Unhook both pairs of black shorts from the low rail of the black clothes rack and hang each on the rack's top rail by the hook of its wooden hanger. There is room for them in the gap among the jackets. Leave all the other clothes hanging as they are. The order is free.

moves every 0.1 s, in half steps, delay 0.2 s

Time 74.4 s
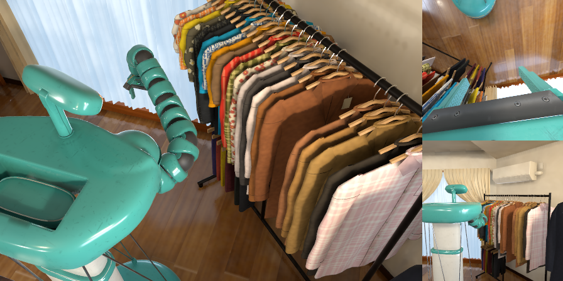C548 R412788568500600500405500531111e440729521

R497544499e499546503
R497546499e500548500
R497546497e500548500
R497546499e500548500
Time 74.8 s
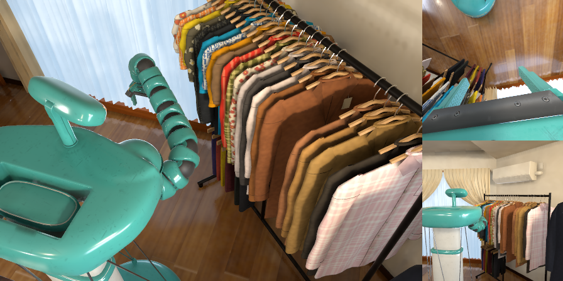C548 R412798568500600500405500531111e440739521

R497546499e499548503
R497544499e499546503
R497544499e500546500
R497546499e500546500
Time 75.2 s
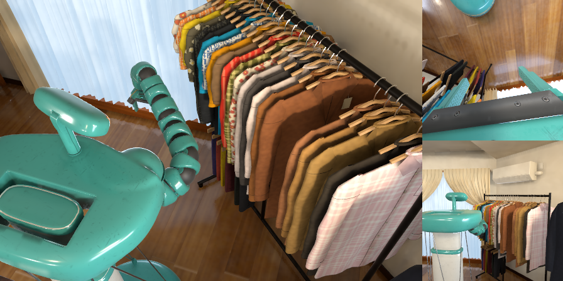C548 R412808568500600500405500531111e440749521

R497546499e500548500
R497542499e499544503
R497534499e499540503
R497524499e501532502
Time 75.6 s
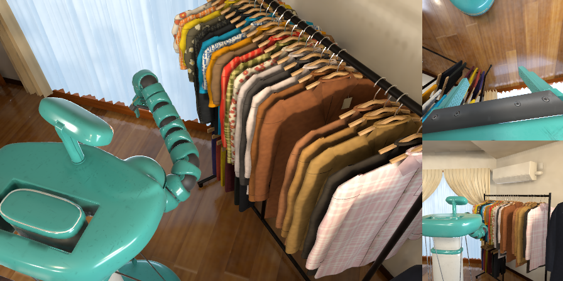C548 R412818568500600500405500531111e440759521

R499516498
hold
hold
Re499502503
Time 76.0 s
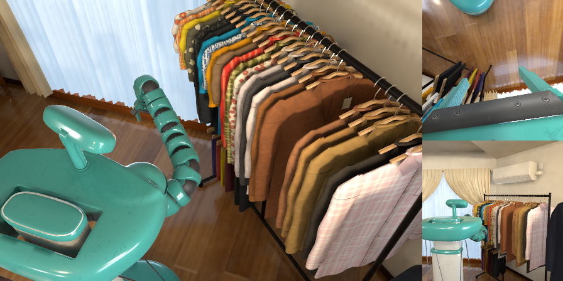C548 R412824568500600500405500531111e440766522

hold
hold
R500504506502502499460
R504512518506504500460e503518503
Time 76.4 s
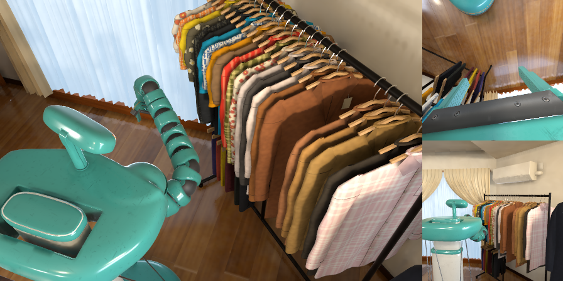C548 R412824568500600500405500531111e440766522

R510524537513506502460
R516534552518508502460
R523540560520510502465
R526548557520512502500
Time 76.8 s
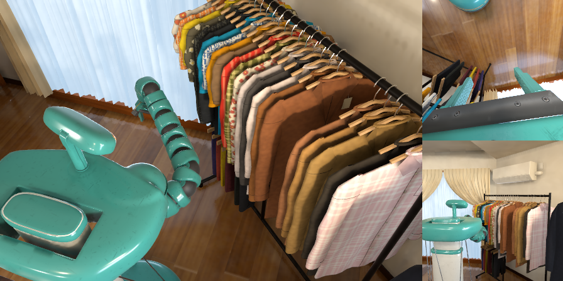C548 R413827572499600504406498533081e440769522

R527548554521512499500
R526542544519512500500
R524540532515512499500
R525542525514512497500
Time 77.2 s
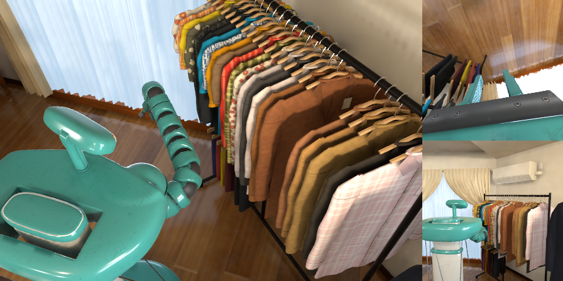C548 R419837584499599517409493540046e442775523

R527544523513510495500e446620489
R534552518513514494500e440612486
R544566512510516492500e445602483
R549570507511518488500e449590479
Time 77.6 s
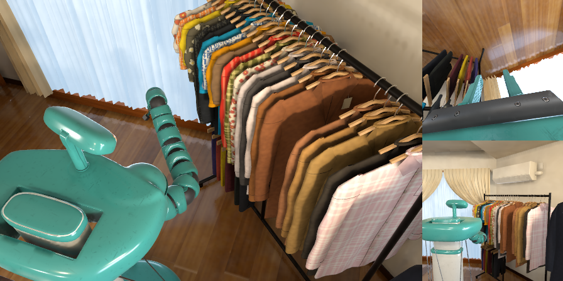C548 R423843590501597526411489545046e438792523

R549566496509516484500e447578476
R553562488510514480500e442576473
R559568480509516478500e429588471
R565568474510516473500e428594468
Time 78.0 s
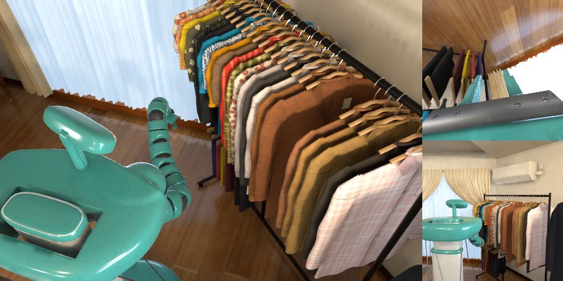C548 R433857592511594532417492554046e428811519

R575572466514516466500
R587578458517516458500
R597582450521518455500
R602576446526516451500
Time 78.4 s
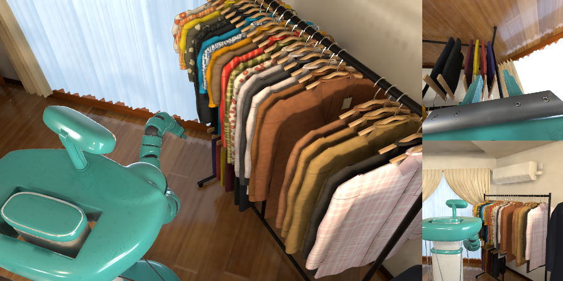C548 R447871587531588536423501563046e415829512

R601566449530514452500
R595556449533514453500
R587546451533510459500
R579538452532508464500
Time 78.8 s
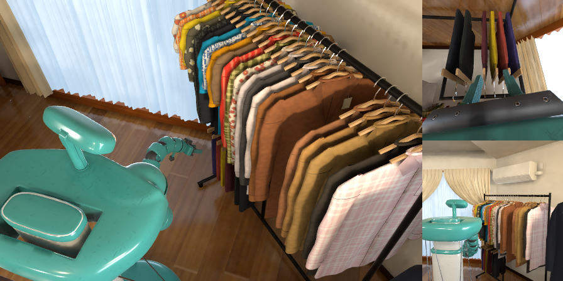C548 R468888576560567543433513573046e410854497

R575528453531508466500
R570526451530506469500e551578432
R567520450531506473500
R565520444528506476500
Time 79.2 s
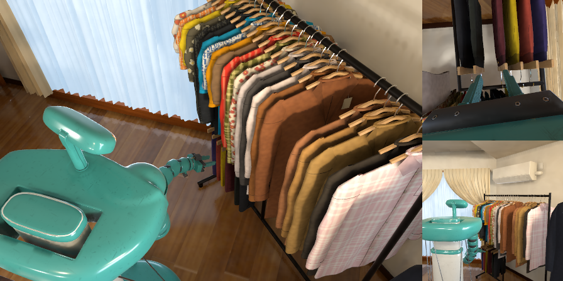C548 R486897565578538549443512581046e417876481

R562512445526504478500
R556506447525504481500
R544502455520504485500
R530502469513504489500
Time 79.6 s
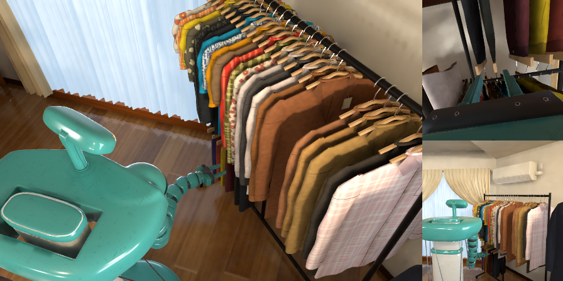C548 R500901554585513551448506585046e430888468

R516500480509502495500
hold
hold
hold
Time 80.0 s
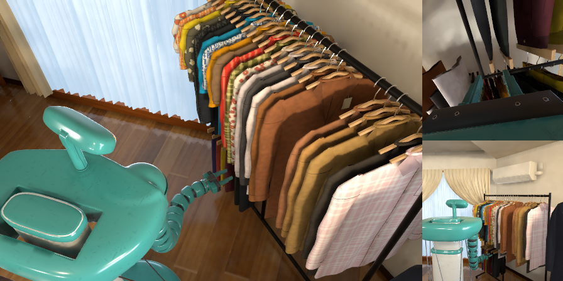C548 R507902547586500550450500586046e438892462

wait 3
R497498499
hold
hold
R503496503
R511496507
R523498511
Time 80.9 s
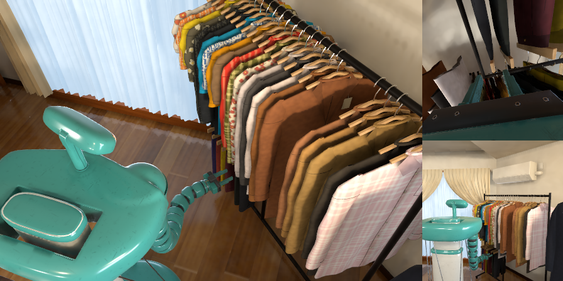C548 R507901547586500550450500586046e438892461

R534498518
R543496526
R550496528
R546498524
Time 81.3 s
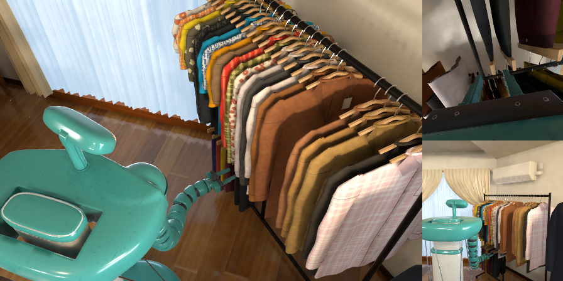C548 R512901550586500550450500586046e441891465

R539498521
R534498518
R529496518
R522498514
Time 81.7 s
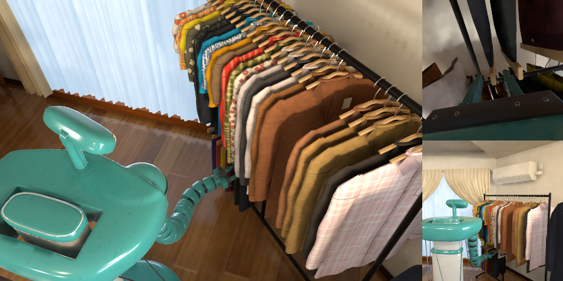C548 R522901555587499550450500587046e448889472

R513498508
R508498504
hold
R499498498
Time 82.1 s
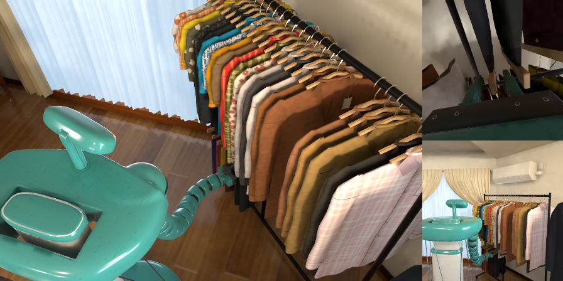C548 R527901558586500550450500586046e452887476

R497498499500500500460
R497498499500500500460
R498498501500500500460
hold
R499498498500500500460
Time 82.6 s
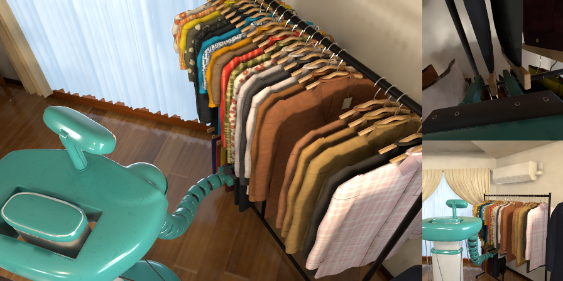C548 R527901558586500550450500586046e452887476

R499496498500500500500
hold
hold
hold
hold
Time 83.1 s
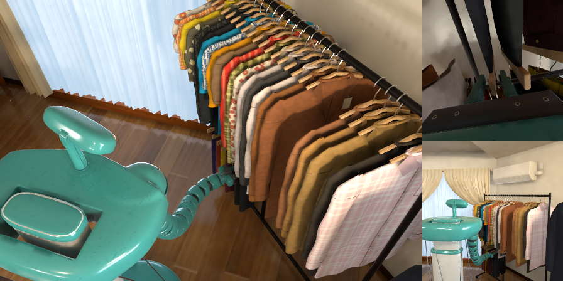C548 R527901558586500550450500586033e452887476

hold
R501488497501502497500
R504480494
R512472492502500495500
R516468490506500492500
R519466494
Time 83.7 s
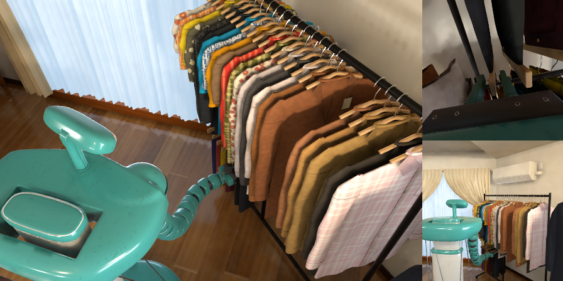C548 R528900558586502550450500586033e452887475

R520472502501500496500
R523480507499500498500
R523492511498502501500
R519502513497502503500
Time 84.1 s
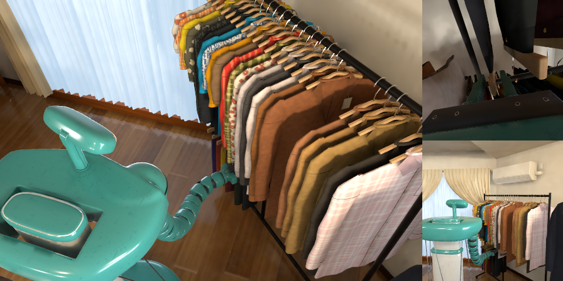C548 R533895557586501550450500586033e455886474

R513512508498500505500
R502526499498500507500
R489534491498500507500
R473536484497500503500
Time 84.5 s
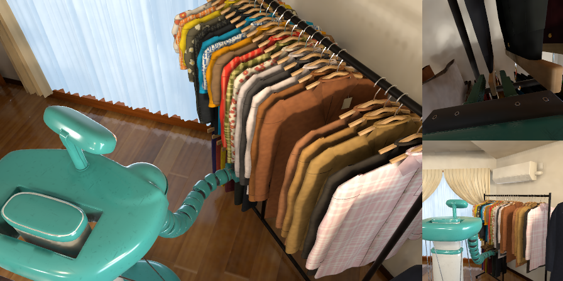C548 R537898560586508550450500587033e457884478

R463532479500500500500
R455522473e464522474
R450512472e460520469
R447506467502500495500e462520464
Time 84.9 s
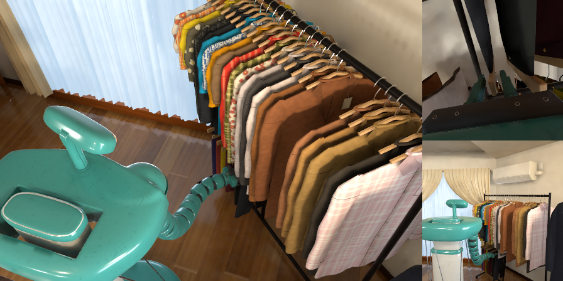C548 R531906557586513550450500587033e454886476

R441502469502500493500e462518462
R428498469504502492500e454516463
R414502466e444516460
R400502462503506497500e433512464
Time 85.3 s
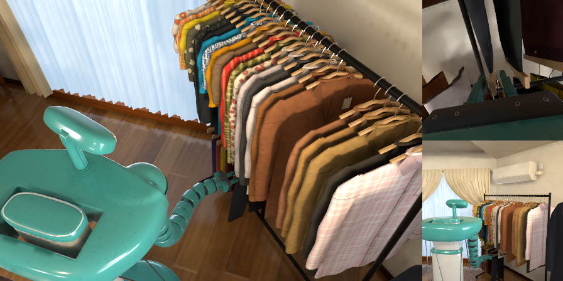C548 R520908550586512549450500587033e445890468

R396496461503510497500
R394490462502516495500
R393486465505518496500
R390476474506518498500
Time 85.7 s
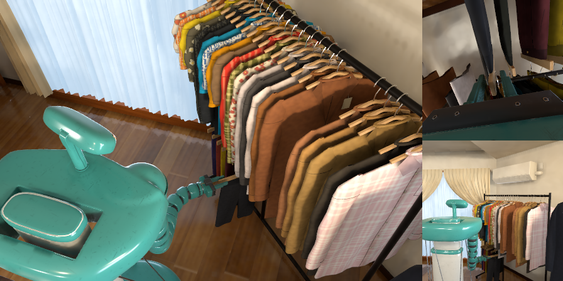C548 R499909542589512543456501590033e430891461

R390470482508518497500
R392462494507516496500
R393456503508512497500
R398446510508508497500
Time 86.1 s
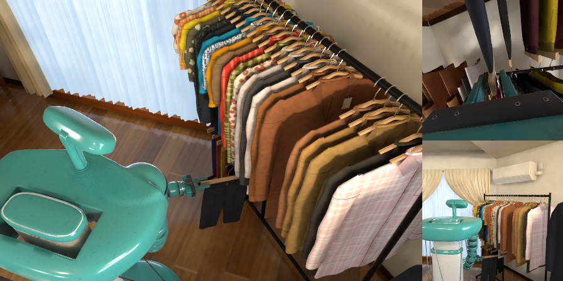C548 R476905536595513529471502596033e413889462

R399440513508504497500
R405434518
R408426521505498496500
R412424521504494494500e439460514
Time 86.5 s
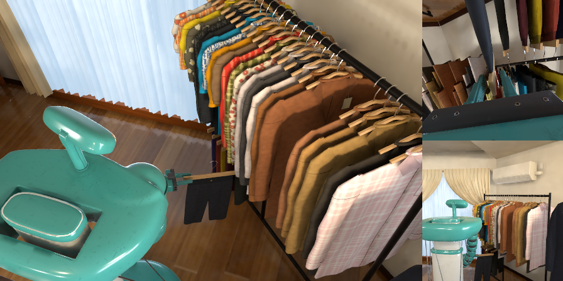C548 R455894538597513522477501597033e398882468

R414422521504494494500e441458512
R414420521503492497500e445458512
R415416518504490499500e449460507
R422418514504490494500e454464501
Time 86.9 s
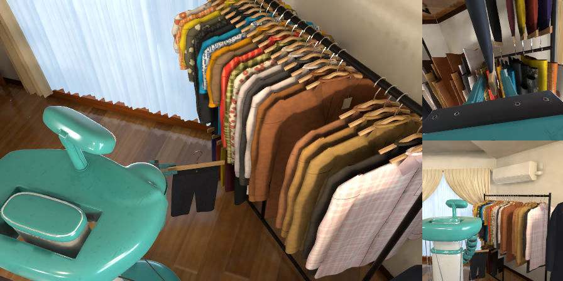C548 R437879542596513524475501597033e385873472

R427420510504490492500e458468502
R441430507e465472501
R453442503504494494500e472480497
R469460502e484490501
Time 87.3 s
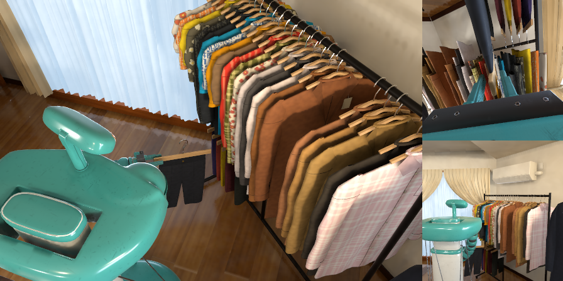C548 R421863545594513530469500595033e374864473

R481474500502496495500
R492484501
hold
R499494498502500493500
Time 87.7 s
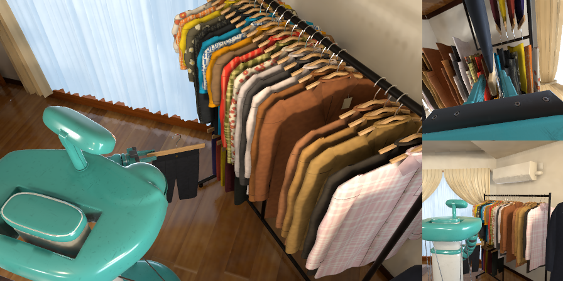C548 R415857545594512533467500594033e370860473

hold
hold
R499488498
R499472498e500478500
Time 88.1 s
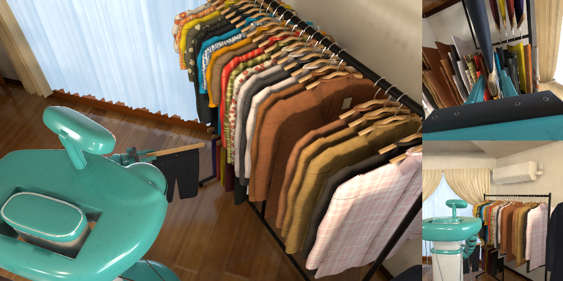C548 R415856545594511533467500594033e370860472

R499456498
R500464500e501476504
R499478498e507478502
R499480498
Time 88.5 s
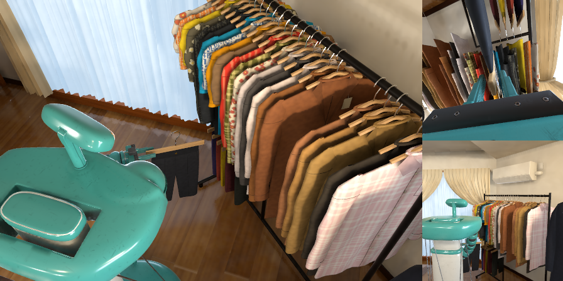C548 R415851545594511533467500594033e369856472

Re510492505
Re511502507
Re513504506
Re513504506
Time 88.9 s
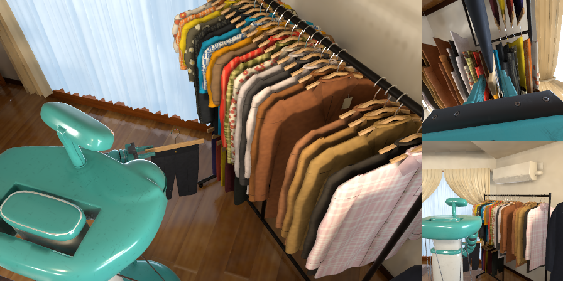C548 R415848545594511533467500594033e368852472

Re513502506
Re513502506
Re513502506
Re513502506
Re513502506
Re513502506
Re513502506
Re513502506
Re513502506
Re513502506
Re513502506
Re513502506
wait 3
R499486498
R499470498
R499470498e502470499
R497464499
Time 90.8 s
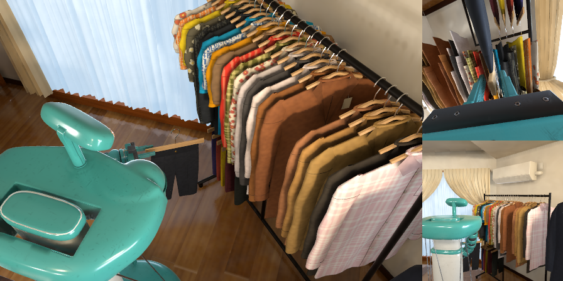C548 R415847545594511533467500594033e368852472

Re505474502
Re505494502
Re510498503
Re507498502
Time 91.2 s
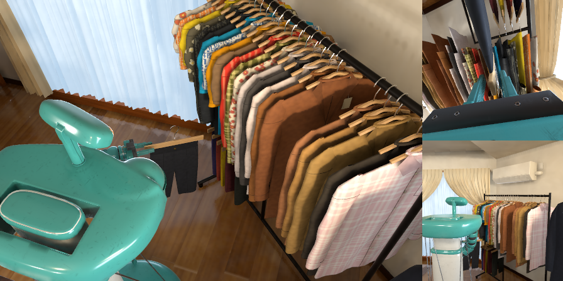C548 R415842545594511533467500594033e367845471

Re507496502
Re507496502
Re507496502
Re507496502
Re507496502
Re507496502
Re507496502
Re507496502
Re507496502
Re507496502
Re507496502
Re507496502
Re507496502
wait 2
R499492498
R499480498e500482500
R499462498e498462501
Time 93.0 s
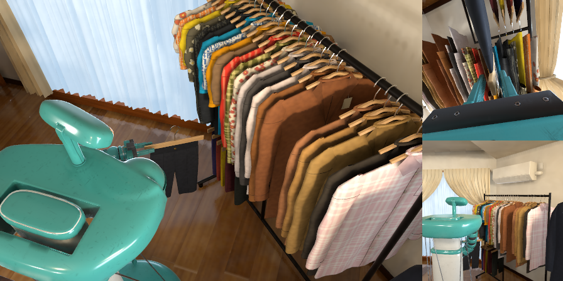C548 R415842545594511533467500594033e367846471

R499448498
R499466498e496478501
R499466498e501478502
R499458498e501464502
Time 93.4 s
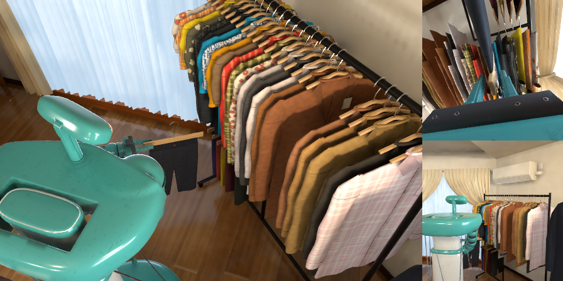C548 R415835545594512533466500594033e367839471

R499454498e498456501
R499462498e500462500
Re501484502
hold
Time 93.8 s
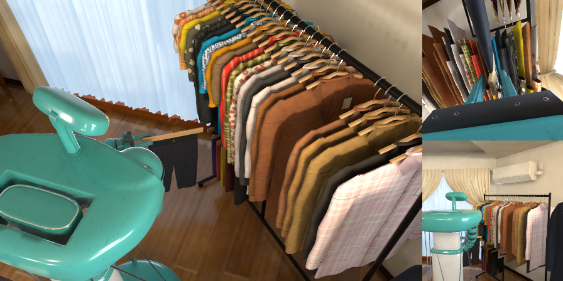C548 R415827545594511533467500594033e367832471

hold
hold
hold
R499484498502500495500
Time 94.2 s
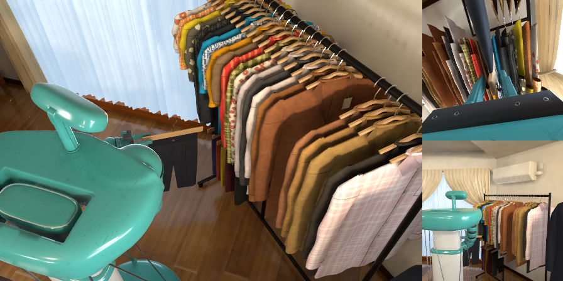C548 R415826545594511533467500594033e367829471

R501472496
R502452493503502490500
R502434489504502488500
R507410485506504487500
R511394477506506487500
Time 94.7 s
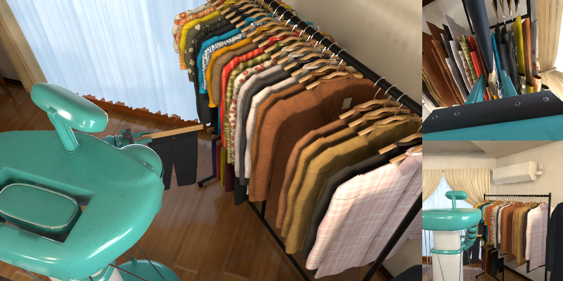C548 R415821544594510533467500594033e367827471

R518380466506510485500
R523376461506512485500
R529376454504516488500
R534380450505518490500
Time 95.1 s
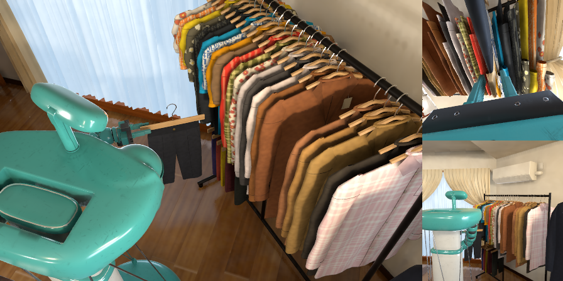C548 R418801540596503529471500596033e364821472

R537382447505520490500
R543384445504524492500
R545386447502526495500
R546386448505524496500
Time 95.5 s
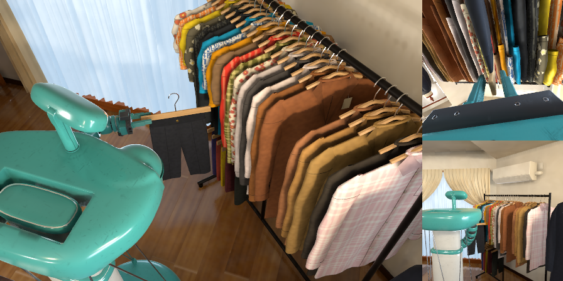C548 R425776530599499517483500599033e362811476

R550390447504524494500
R553390444503524497500
R557394445503522497500
R558396442503520497500
